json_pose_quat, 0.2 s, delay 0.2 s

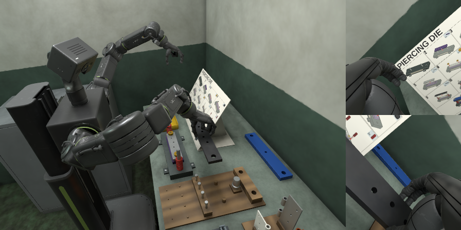R 505 -155 190, 1 -14 -99, 100 0 1, 42, tips 14 12 105, 20 67 105, 4 66 105, -8 35 47, -18 35 43. L 501 327 334, 0 0 -100, -100 0 0, 65, tips 13 0 104, 20 -78 105, 5 -78 105, -8 -34 56, -18 -33 50. Base. Camera 312 -739 680, 12 83 -54, 98 -19 -9
{"right": {"position": [0.505, -0.155, 0.190], "rotation": [0.052, 0.707, 0.704, -0.046], "gripper": 0.042, "thumb": [0.014, 0.012, 0.105], "index": [0.020, 0.067, 0.105], "middle": [0.004, 0.066, 0.105], "ring": [-0.008, 0.035, 0.047], "little": [-0.018, 0.035, 0.043]}, "left": {"position": [0.501, 0.327, 0.334], "rotation": [0.001, 0.706, -0.708, -0.001], "gripper": 0.065, "thumb": [0.013, 0.000, 0.104], "index": [0.020, -0.078, 0.105], "middle": [0.005, -0.078, 0.105], "ring": [-0.008, -0.034, 0.056], "little": [-0.018, -0.033, 0.050]}, "base": [0.000, 0.000, 0.000]}

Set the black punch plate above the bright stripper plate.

{"right": {"position": [0.439, -0.063, 0.171], "rotation": [0.048, 0.707, 0.704, -0.047], "gripper": 0.027, "thumb": [0.014, 0.046, 0.094], "index": [0.018, 0.048, 0.101], "middle": [0.004, 0.049, 0.100], "ring": [-0.009, 0.036, 0.047], "little": [-0.018, 0.034, 0.044]}, "left": {"position": [0.500, 0.328, 0.334], "index": [0.020, -0.079, 0.105], "ring": [-0.009, -0.034, 0.055], "little": [-0.017, -0.033, 0.049]}, "base": [0.000, 0.000, 0.001]}
